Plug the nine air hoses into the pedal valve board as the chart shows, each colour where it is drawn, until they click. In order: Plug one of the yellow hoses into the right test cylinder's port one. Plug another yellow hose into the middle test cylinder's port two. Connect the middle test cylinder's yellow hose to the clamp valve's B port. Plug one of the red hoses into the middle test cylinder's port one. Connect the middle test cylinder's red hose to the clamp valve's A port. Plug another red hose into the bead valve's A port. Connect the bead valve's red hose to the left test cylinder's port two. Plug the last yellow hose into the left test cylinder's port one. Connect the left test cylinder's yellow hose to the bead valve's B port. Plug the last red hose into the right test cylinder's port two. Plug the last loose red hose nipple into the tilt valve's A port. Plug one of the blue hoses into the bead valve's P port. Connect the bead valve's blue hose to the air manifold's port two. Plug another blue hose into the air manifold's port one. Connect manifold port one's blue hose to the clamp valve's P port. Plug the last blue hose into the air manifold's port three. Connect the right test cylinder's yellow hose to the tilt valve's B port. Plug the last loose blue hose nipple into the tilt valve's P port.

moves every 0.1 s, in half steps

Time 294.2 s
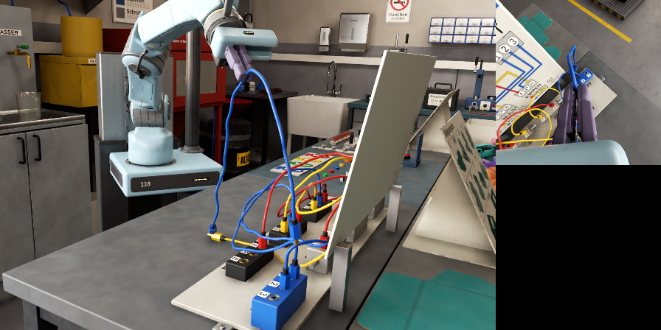C514 R499513419531565431409500459003e441505519

R424492557531518514500
R424500561535514512500
R420502564536512513500
R418502563535512512500
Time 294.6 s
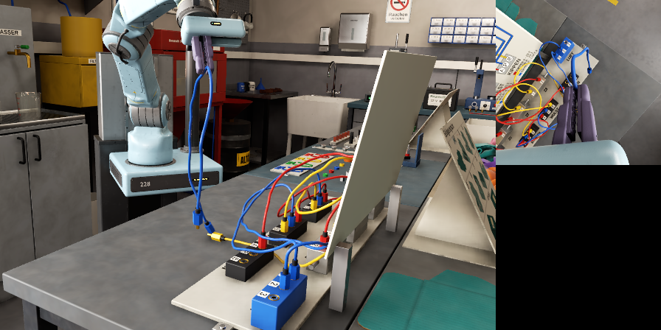C514 R482512432517582446405499469003e429496523

R418506563535514510500
R417514560535514507500
R416522559535512507500
R419528556532512508500e443486517
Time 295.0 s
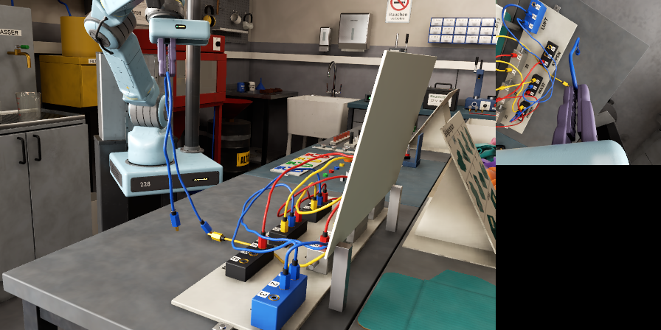C514 R463516445507594466402499479003e417489527

R422532556531512505500e437496511
R420536555529510505500e432504508
R423538549528508504500e437504511
R443532538521506502500
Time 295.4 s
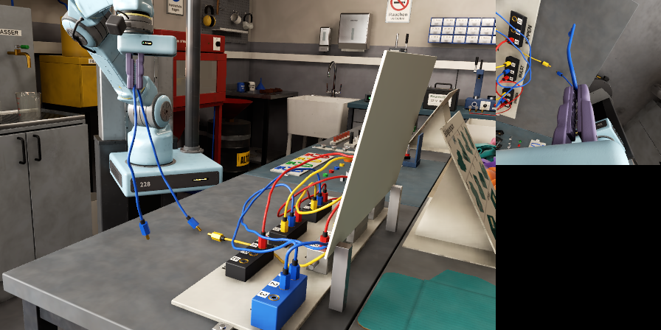C514 R448522455502599483401499486003e403489530

R464522524515504501500
R483512511
hold
hold
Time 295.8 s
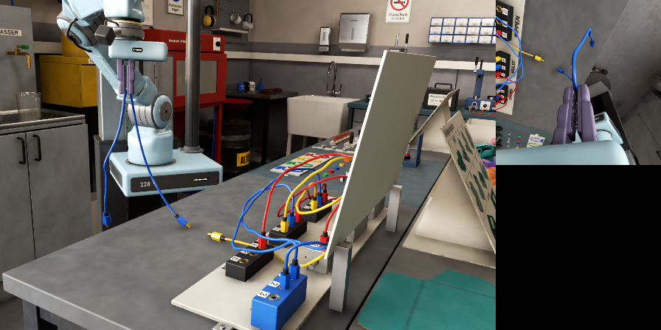C514 R444525459501599490401499488003e400488531

hold
R500500500
hold
hold
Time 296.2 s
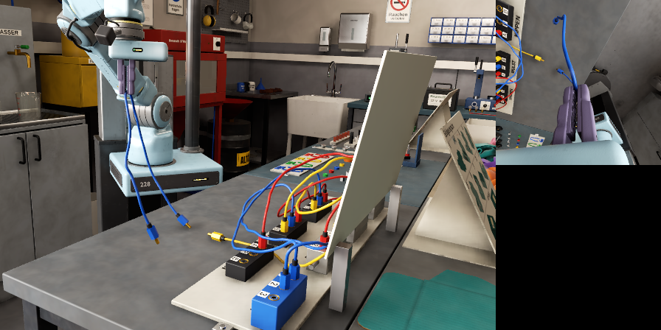C514 R444525459501599490401499488003e400488531

hold
hold
hold
hold
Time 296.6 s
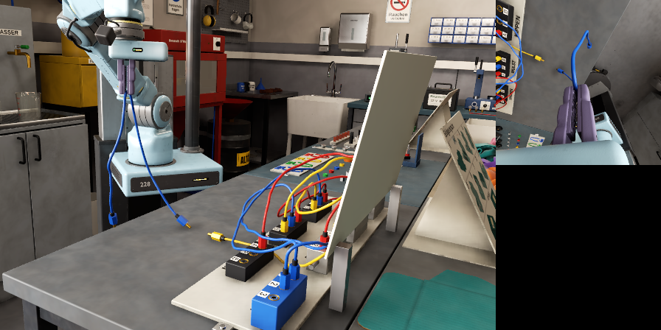C514 R444525459501599490401499488003e400488531

hold
hold
hold
hold
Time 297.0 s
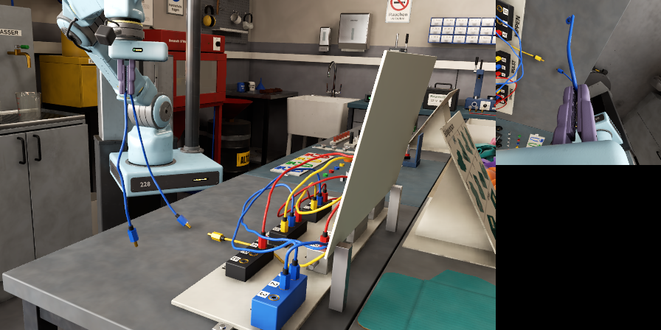C514 R444525459501599490401499488003e400488531

hold
hold
hold
hold
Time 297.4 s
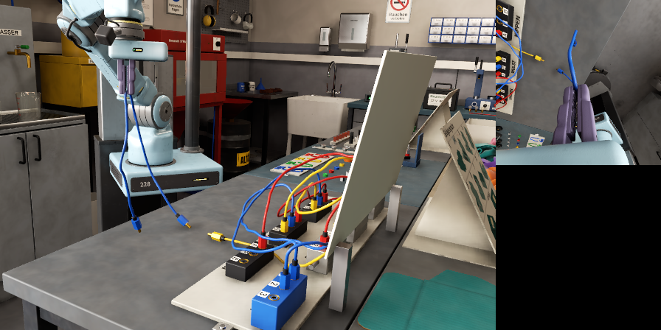C514 R444525459501599490401499488003e400488531

hold
hold
hold
hold
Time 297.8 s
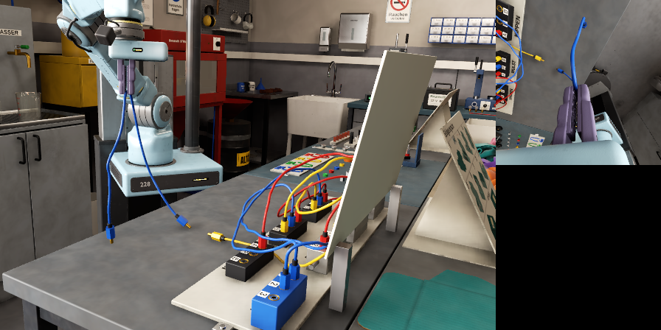C514 R444525459501599490401499488003e400488531

hold
hold
hold
hold
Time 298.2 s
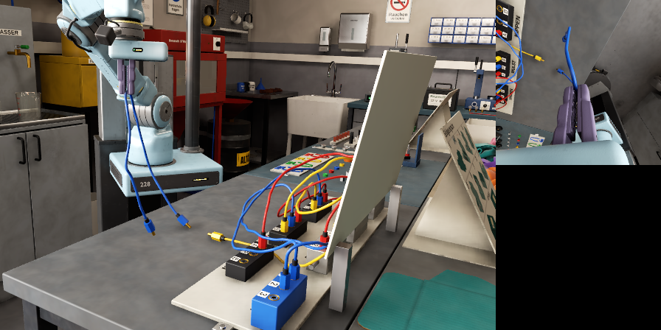C514 R444525459501599490401499488003e400488531

hold
hold
hold
hold
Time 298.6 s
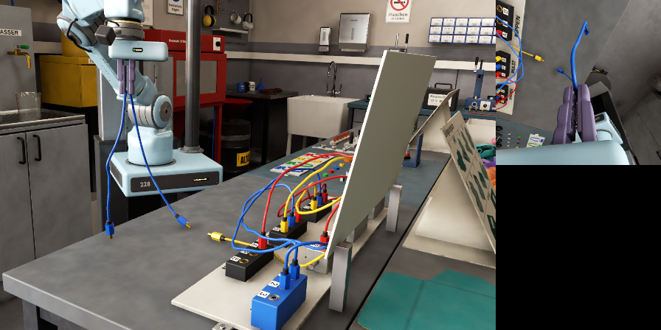C514 R444525459501599490401499488003e400488531

hold
hold
hold
hold
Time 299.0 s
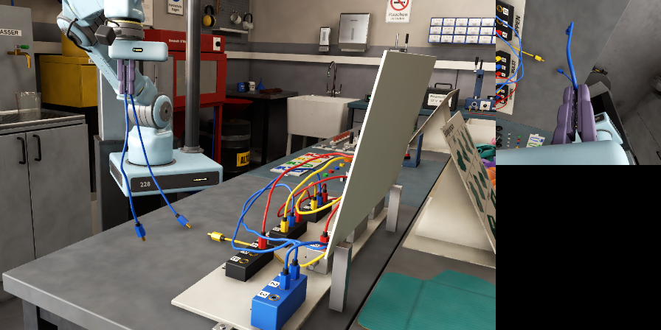C514 R444525459501599490401499488003e400488531

hold
hold
hold
hold
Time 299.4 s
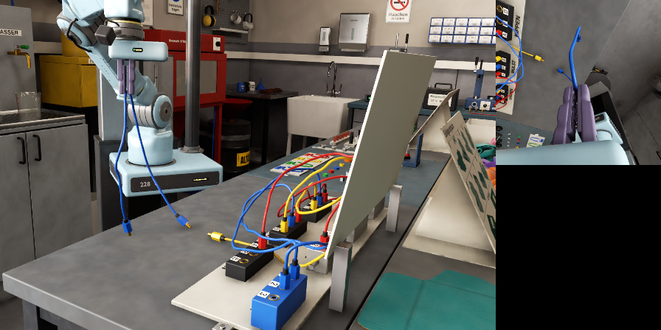C514 R444525459501599490401499488003e400488531

hold
hold
hold
hold
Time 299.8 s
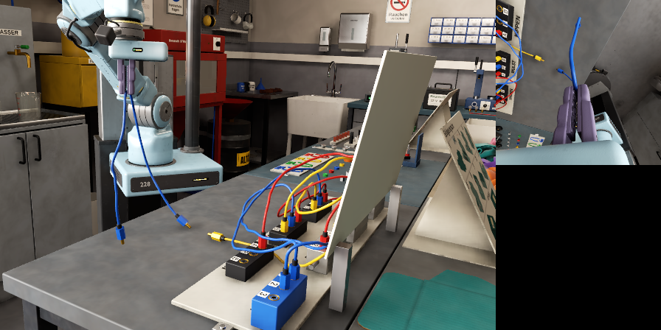C514 R444525459501599490401499488003e400488531

hold
hold
hold
hold
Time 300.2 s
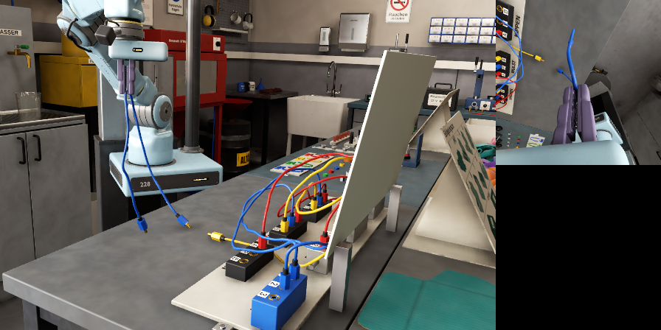C514 R444525459501599490401499488003e400488531

hold
hold
hold
hold
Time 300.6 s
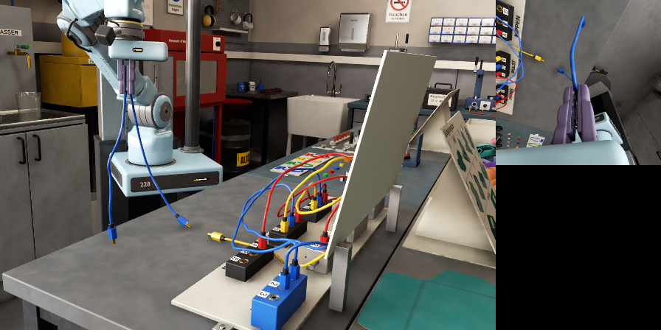C514 R444525459501599490401499488003e400488531

hold
hold
hold
hold
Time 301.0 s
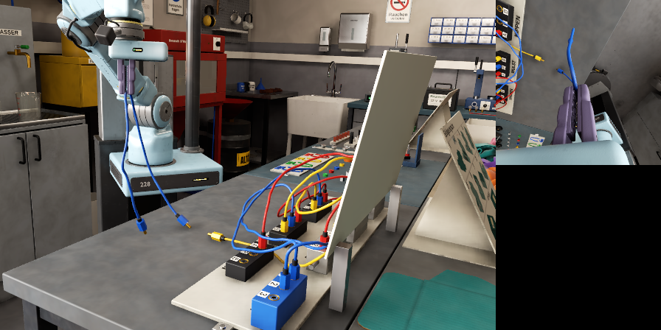C514 R444525459501599490401499488003e400488531

hold
hold
hold
hold
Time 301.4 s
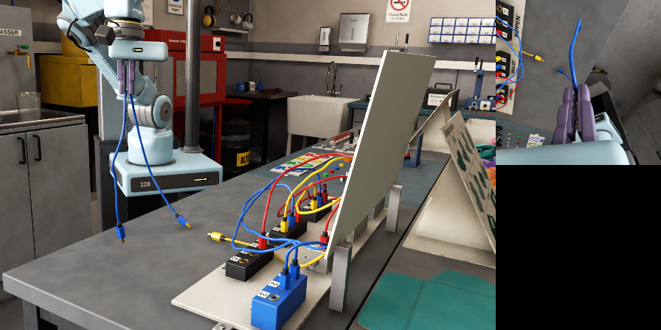C514 R444525459501599490401499488003e400488531

hold
hold
hold
hold
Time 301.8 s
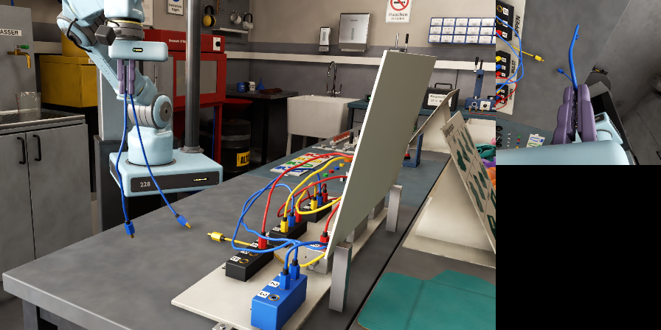C514 R444525459501599490401499488003e400488531

hold
hold
hold
hold
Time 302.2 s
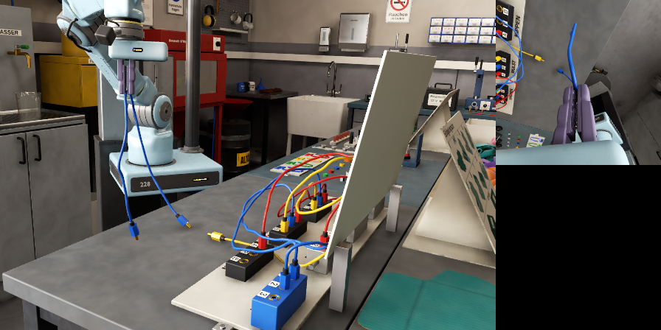C514 R444525459501599490401499488003e400488531

hold
hold
hold
hold
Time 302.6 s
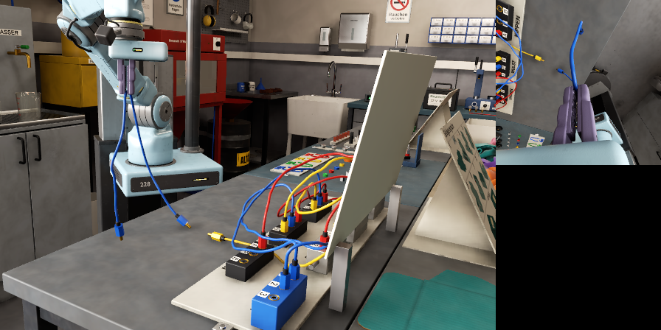C514 R444525459501599490401499488003e400488531

hold
hold
hold
hold
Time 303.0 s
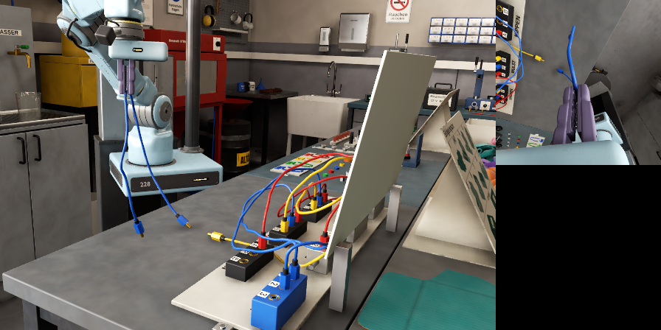C514 R444525459501599490401499488003e400488531

hold
hold
hold
hold
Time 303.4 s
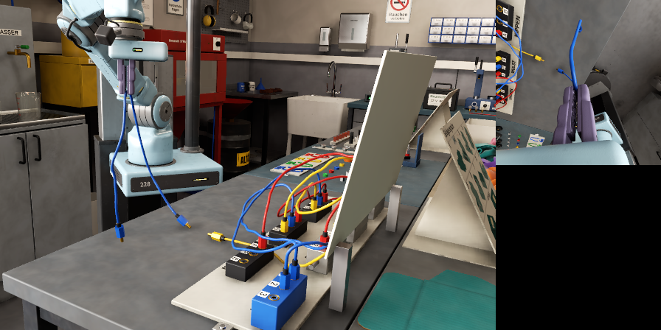C514 R444525459501599490401499488003e400488531

hold
hold
hold
hold
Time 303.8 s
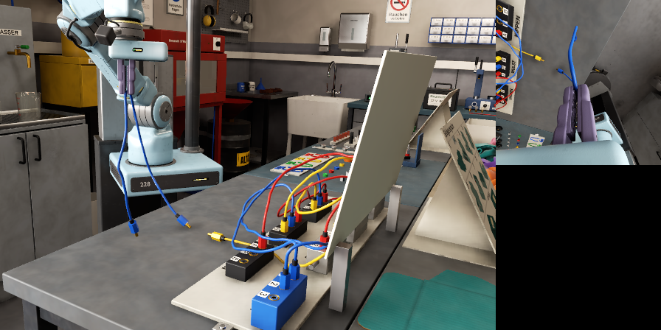C514 R444525459501599490401499488003e400488531

hold
hold
hold
hold
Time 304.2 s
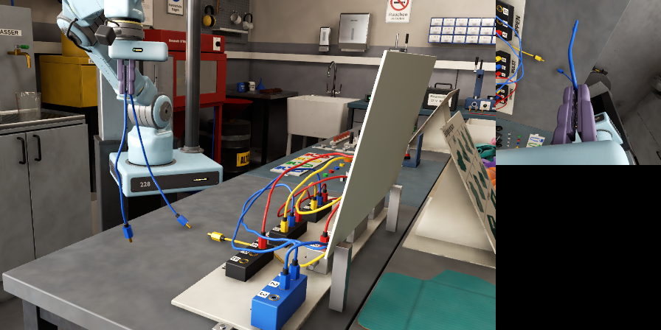C514 R444525459501599490401499488003e400488531

hold
hold
hold
hold
